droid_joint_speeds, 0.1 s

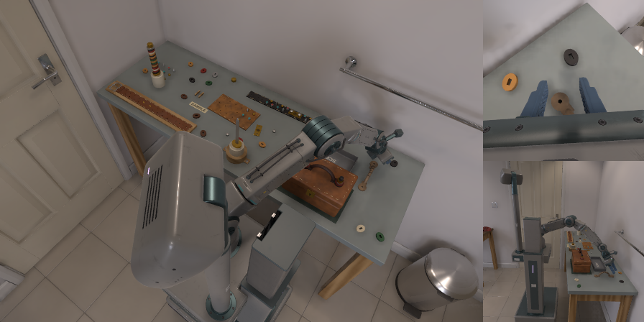R joints 113 60 0 69 -26 16 -147, -265 -708 69, -34 -51 -79, -84 54 2, 44. Torso joints 527. Base. Camera -203 275 1118, 31 -47 -82, -81 -59 3

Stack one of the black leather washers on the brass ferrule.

[0.28, 0.35, 0.42, -0.65, -0.01, 0.37, -0.44, 0.60, 0.001, 0.000, 0.000, 0.00]
